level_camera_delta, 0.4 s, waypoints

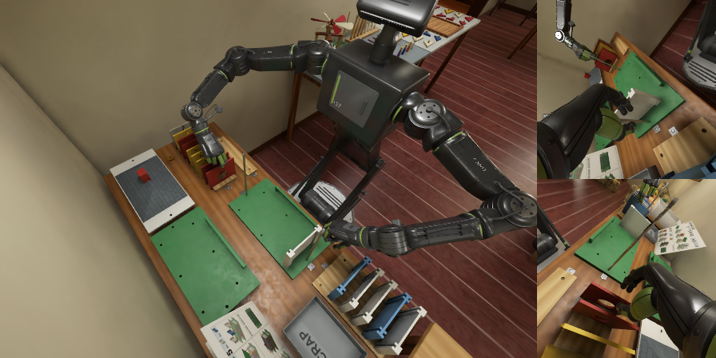R -179 790 639, 2 100 -1, 64 -2 -77, 28, tips 15 25 124, 24 68 126, 7 68 125, -10 41 65, -21 39 59. L 242 773 289, -24 96 -16, 59 2 -81, 20, tips 15 -29 124, 24 -64 125, 7 -64 125, -10 -40 66, -21 -39 59. Base. Camera 939, 3 82 57, 100 -4 0

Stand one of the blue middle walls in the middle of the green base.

R500500499500500500499t500500500m500501500r500500500l500501499 L570508403511492486500t500500500i500500500m500500500r500500500l500500500
